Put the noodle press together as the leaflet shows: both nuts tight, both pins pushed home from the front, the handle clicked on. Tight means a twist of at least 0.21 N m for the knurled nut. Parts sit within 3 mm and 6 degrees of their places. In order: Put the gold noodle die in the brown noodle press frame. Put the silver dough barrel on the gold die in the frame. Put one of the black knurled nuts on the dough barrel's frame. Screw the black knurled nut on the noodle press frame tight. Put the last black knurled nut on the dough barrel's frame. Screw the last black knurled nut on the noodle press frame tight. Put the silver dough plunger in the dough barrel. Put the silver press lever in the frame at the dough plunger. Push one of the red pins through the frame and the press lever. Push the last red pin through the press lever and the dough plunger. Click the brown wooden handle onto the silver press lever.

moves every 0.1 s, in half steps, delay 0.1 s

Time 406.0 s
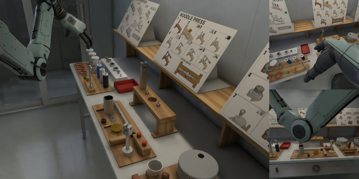C529 R427593553491585552595522480115t519487648i527625649m505626650r484626645e397598463

hold
Rm500498500
Ri497500500m500477498r500488501
Ri495500500m501448482r500451492
Ri493500499m502435455r502429465
Rm502452449r503438437
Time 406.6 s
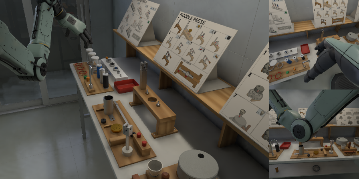C529 R427593553491585552595522480100t519487648i524625649m506587641r483594644e397598463

Rm502478463r503470443
Rm501495485
Rm501498492r500500491
Ri499500500m500500494r500500498
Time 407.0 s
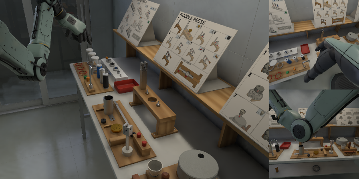C529 R427593553491585552595522480081t520487647i520621650m508553595r486548581e397598463

R507508491497496497500t500503501i500497500
R517522478493490494500t500507501i500494500m500500498
R528536462488482492500t500510501i500491500
R534546453484476487500t500511501i500491500
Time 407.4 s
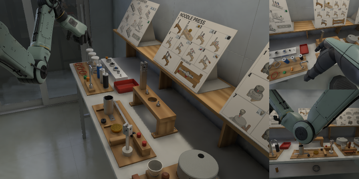C529 R430596549491587548597519484073t520492649i520615650m508553590r486548580e398600461

R538554447481474486500t500511500i500490500
R539556444481474486500t500511500i500496500
R539554444481474486500t500510500i500496500
R539556444480474484500t500503500i500496500
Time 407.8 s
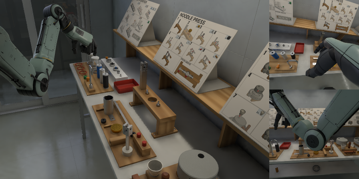C529 R438608537492594534600508502055t520506649i520606650m508553590r486548580e401609450

R539556444480474484500t500503500
R538556445481474486500t500504500i500496500r500500499
R538556445483474485500t500518499i501483499m500500497r500501497
R538558445483474485500t499500500i499500500m499500500r501500500
